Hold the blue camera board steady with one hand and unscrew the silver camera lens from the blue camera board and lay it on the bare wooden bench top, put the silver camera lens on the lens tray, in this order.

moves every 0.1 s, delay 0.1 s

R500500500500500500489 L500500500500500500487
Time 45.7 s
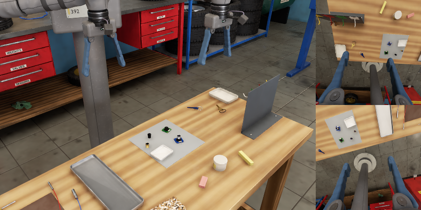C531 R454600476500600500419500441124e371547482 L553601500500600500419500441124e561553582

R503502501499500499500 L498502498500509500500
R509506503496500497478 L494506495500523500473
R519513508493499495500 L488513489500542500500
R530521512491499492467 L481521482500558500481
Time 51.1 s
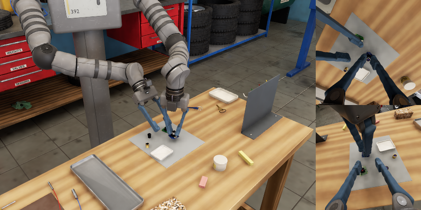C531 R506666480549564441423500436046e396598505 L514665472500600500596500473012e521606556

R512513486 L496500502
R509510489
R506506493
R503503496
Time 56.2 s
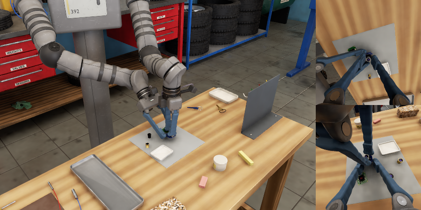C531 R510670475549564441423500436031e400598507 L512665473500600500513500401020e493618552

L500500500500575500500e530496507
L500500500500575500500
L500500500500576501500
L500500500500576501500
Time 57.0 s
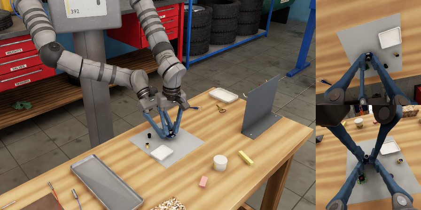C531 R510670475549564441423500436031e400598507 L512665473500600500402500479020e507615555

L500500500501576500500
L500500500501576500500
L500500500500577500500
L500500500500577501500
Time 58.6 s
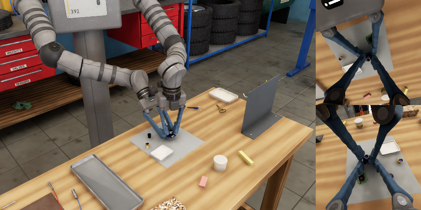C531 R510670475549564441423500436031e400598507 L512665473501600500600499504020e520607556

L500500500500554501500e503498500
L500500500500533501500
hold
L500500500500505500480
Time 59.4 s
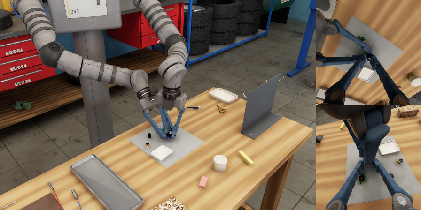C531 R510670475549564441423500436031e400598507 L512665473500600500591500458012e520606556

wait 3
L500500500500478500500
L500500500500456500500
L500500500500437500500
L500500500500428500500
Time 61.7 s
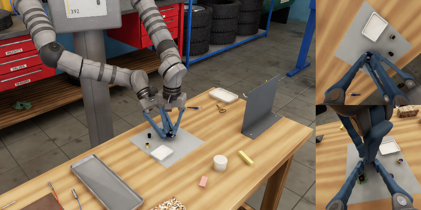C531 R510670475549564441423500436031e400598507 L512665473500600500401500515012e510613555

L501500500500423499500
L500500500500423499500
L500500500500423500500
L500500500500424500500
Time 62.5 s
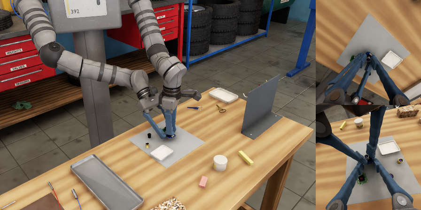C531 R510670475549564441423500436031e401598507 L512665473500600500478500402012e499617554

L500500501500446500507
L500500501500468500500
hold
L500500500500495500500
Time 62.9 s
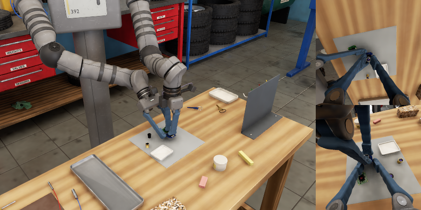C531 R510670475549564441423500436031e400598507 L512665473500600500542500409021e492618552

hold
hold
hold
L500500499500522500500
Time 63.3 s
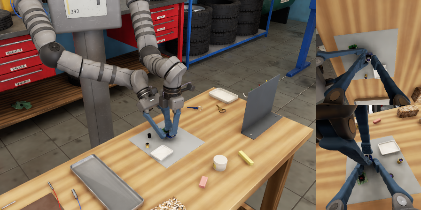C531 R510670475549564441423500436031e400598507 L512665473500600500544500410019e491618552

L500500499500545500500
L500500500500564499500e526497506
L500500500500572500500
L500500501500575500500
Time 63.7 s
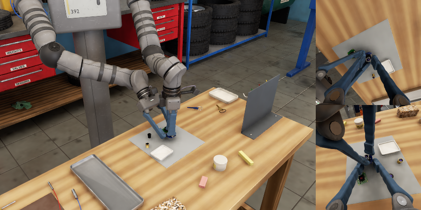C531 R510670475549564441423500436031e400598507 L512665473500600500502500400020e495617552

L500500500500576501500
L500501500500576501500
L500501500500576501500
L500501501500576500500
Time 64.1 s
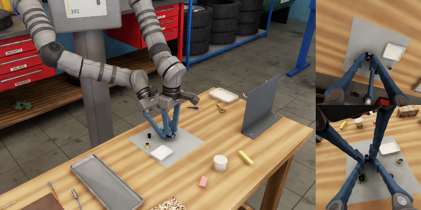C531 R510670475549564441423500436031e400598507 L512665473500600500424500435020e505615555

L500500500500577500500
L500500500500577500500
L500500500501577500500
L501500501501576500500
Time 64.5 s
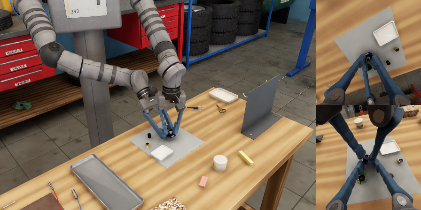C531 R510670475549564441423500436031e400598507 L512665473501600500400501500020e509614555

L500500500500576501500
L501499500500576501500
L500500500500577501500
L500500500500577500500
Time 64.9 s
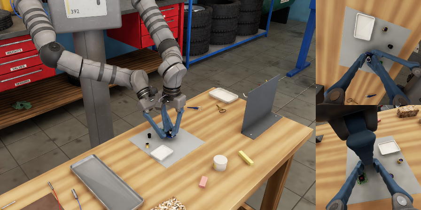C531 R510670475549564441423500436031e400598507 L512665473500600500438500579020e514611556

L500500500500577500500
L500500500500577500500
L500500500500577500500
L500500500500577500500
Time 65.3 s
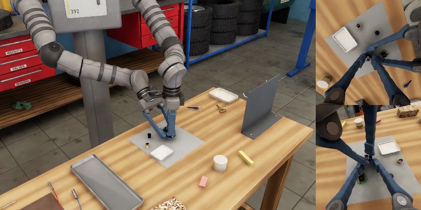C531 R510670475549564441423500436031e400598507 L512665473500600500504500600020e517609556

L500500500500576500500e505497501
L500500500500576500500e504498501
L500500500500576500500
L500500500500577500500
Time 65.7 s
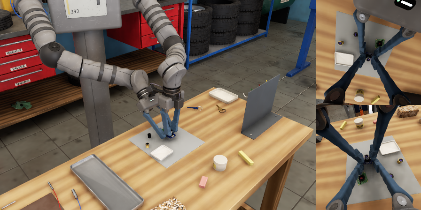C531 R510670475549564441423500436031e400598507 L512665473500600500581500559020e519608556

L500500500500577500500
L500500500500577501500
L500500500500573501500
L500500500500554501500
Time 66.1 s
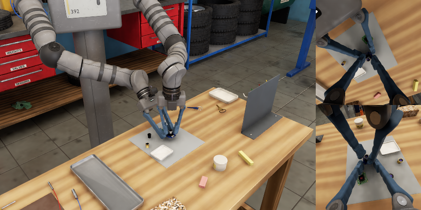C531 R510670475549564441423500436031e400598507 L512665473500600500600500492020e520606556

L500500500500532500500
hold
L500500500500505500480
hold
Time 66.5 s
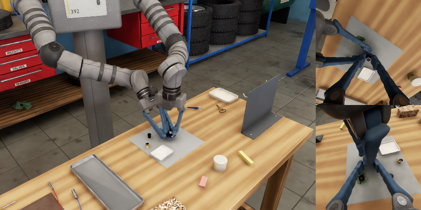C531 R510670475549564441423500436031e400598507 L512665473500600500590500457020e521606556

hold
hold
hold
hold
L500500500500478500500
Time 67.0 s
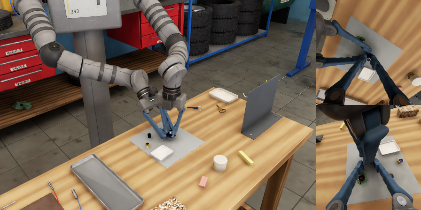C531 R510670475549564441423500436031e400598507 L512665473500600500590500456012e521606556

L500500500500456500500e495504500
L500500500500436500500
L500500500500428500500
L500500500500425500500
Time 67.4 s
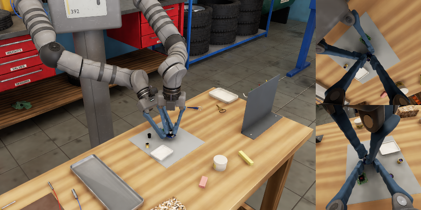C531 R510670475549564441423500436031e400598507 L512665473500600500600500497012e520606556

L500500500500424500500
L500500500500424500500
L500499500500424500500e493506500
L500499500500424500500
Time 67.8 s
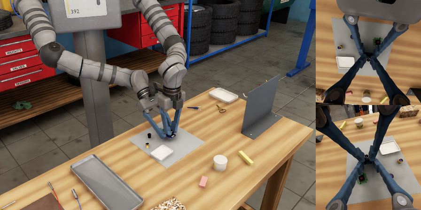C531 R510670475549564441423500436031e401598507 L512665473500600500565500576012e519608556

L500499500500423500500
L500500500500423500500
L500500500500423500500
L500500500500423500500
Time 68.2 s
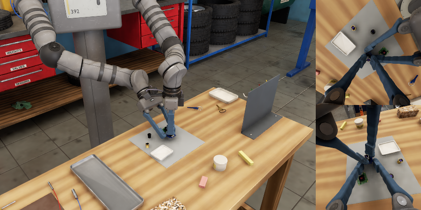C531 R510670475549564441423500436031e400598507 L512665473500600500490500599012e516609556

L500500500500423500500
L501500500500423500500e488507499
L501500500500424500500
L500500500500424500500
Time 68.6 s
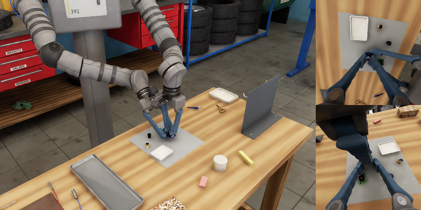C531 R510670475549564441423500436031e400598507 L512665473500600500421500562012e513611556

L500500500500424500500
L500500500500423500500
L500500500500423500500
L500500500500423500500
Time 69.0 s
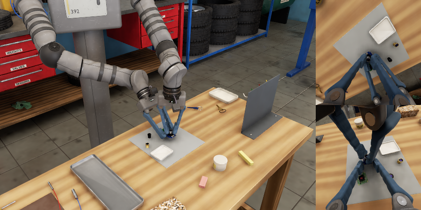C531 R510670475549564441423500436031e400598507 L512665473500600500401499486012e510613555

L500500500500423500500
L500500500501424500500
L500500500501424500500
L500500500501424500500
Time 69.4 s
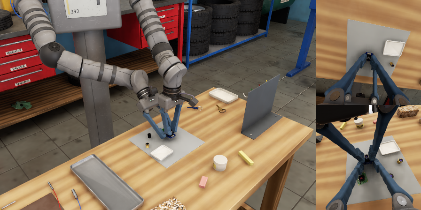C531 R510670475549564441423500436031e400598507 L512665473499600500441499419012e504615554

L500500500500423499500
L501500500500423499500
L500500501500427499510
L500500501500446500507
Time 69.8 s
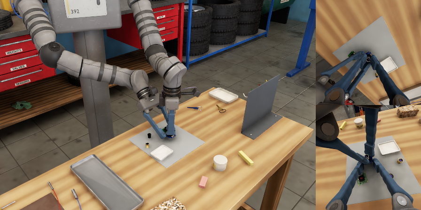C531 R510670475549564441423500436031e401598507 L512665473500600500517500401012e496617553

L500500501500468500500
L500500500
hold
hold
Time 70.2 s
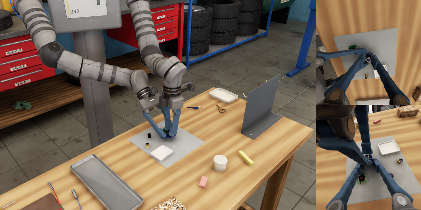C531 R510670475549564441423500436031e400598507 L512665473500600500544500410019e493618552

hold
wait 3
L500500500500522500500
L500500500500544500500
L500500500500564500500e525496505
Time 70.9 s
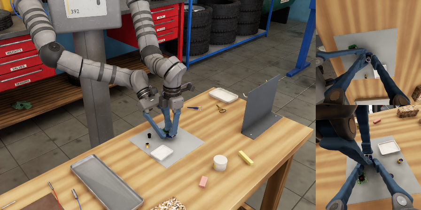C531 R510670475549564441423500436031e400598507 L512665473500600500541500409019e493618552

L500500500500572500500e528495506
L500500500500575500500e528493506
L500500501500576500500
L500500501500576500500
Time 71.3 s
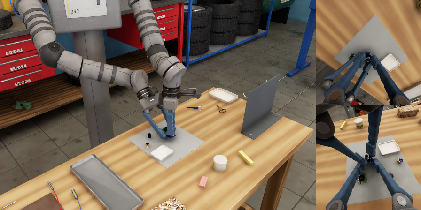C531 R510670475549564441423500436031e400598507 L512664473500600500463500407019e503616554

L500500501501577500500
L500500500501577501500
L500500500501577501500
L500500500500577501500
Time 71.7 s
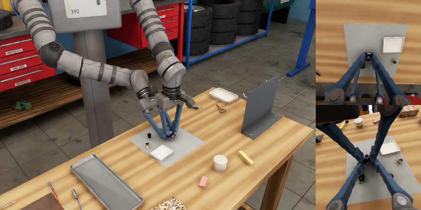C531 R510670475549564441423500436031e400598507 L512664473501600500407501462019e509614555

L501500500500576500500
L500500500500577500500
L500500500500577500500
L500500500500577500500
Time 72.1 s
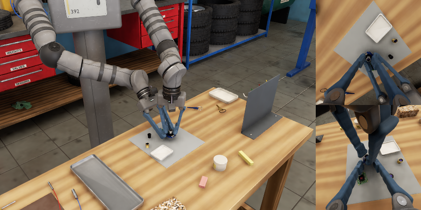C531 R510670475549564441423500436031e400598507 L512664473500600500409500540019e513611555

L500500500500576500500
L500500500500576500500
L500500500500577501500
L500500500500577500500
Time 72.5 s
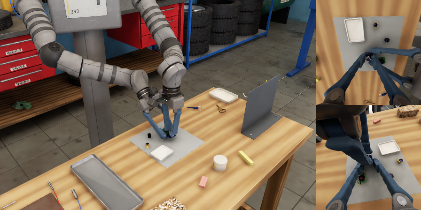C531 R510670475549564441423500436031e400598507 L512665473500600500465500594019e516609556

L501500500500577500500
L500500500500577500500e504497500
L500500500500577500500
L500500500500577500500
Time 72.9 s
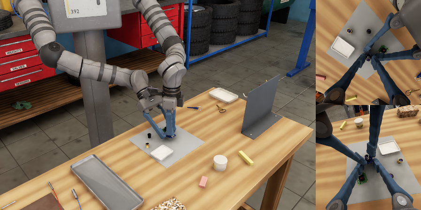C531 R510670475549564441423500436031e400598507 L512665473500600500544500590019e518608556

L500500500500577500500
L500500500500577500500
L500500500500577500500
L500500500500576500500
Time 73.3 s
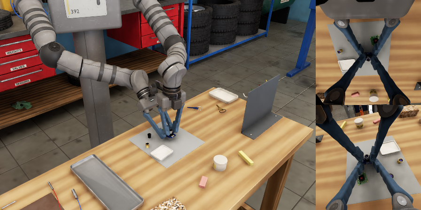C531 R510670475549564441423500436031e400598507 L512665473500600500595500530019e520607556

L500500500500573500500
L500500500500554500500
L500500500500533500500
hold
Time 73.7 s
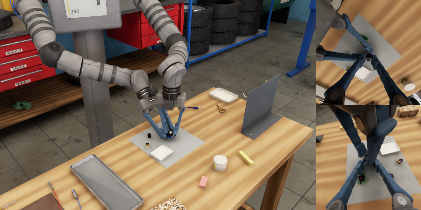C531 R510670475549564441423500436031e400598507 L512665473500600500592500461019e522605556

L500500500500505500481
hold
hold
hold
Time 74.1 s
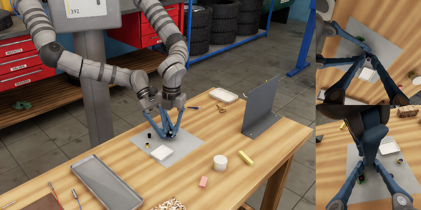C531 R510670475549564441423500436031e400598507 L512665473500600500589500454013e522605556

hold
hold
L500500500500478501500e496503500
L500500500500455501500
L500500500500436500500
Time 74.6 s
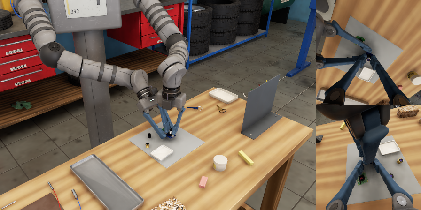C531 R510670475549564441423500436031e400598507 L512665473500600500593500462012e521606556

L500500500500428500500
L500500500500425500500
L500500500500424500500
L500500500500424500500e493505500
